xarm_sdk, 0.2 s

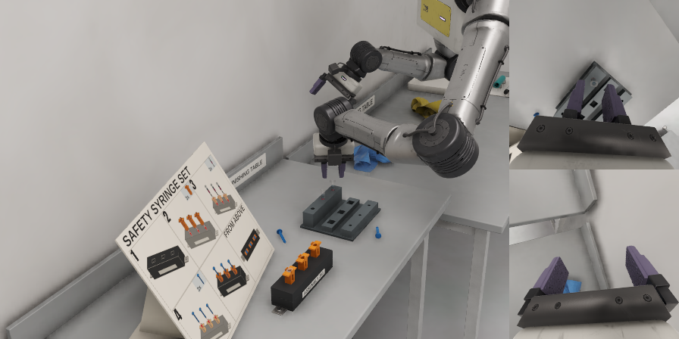R 314 -238 151, 67 0 -74, 58 -62 52, 94. L 373 127 106, -4 -30 -95, -99 13 0, 31. Base. Camera 682 1614 837, -7 -90 -43, -99 10 -5
right.set_servo_cartesian([314.3, -238.1, 151.2, 145.0, -24.7, 59.6])
right.set_gripper_position(850)
left.set_servo_cartesian([372.8, 127.2, 105.6, 179.8, -17.8, -97.3])
left.set_gripper_position(278)
base.move(0.0, 0.0, 0.0)

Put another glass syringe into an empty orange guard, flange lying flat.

left.set_servo_cartesian([372.3, 127.1, 89.3, 179.8, -17.8, -97.7])
left.set_gripper_position(224)
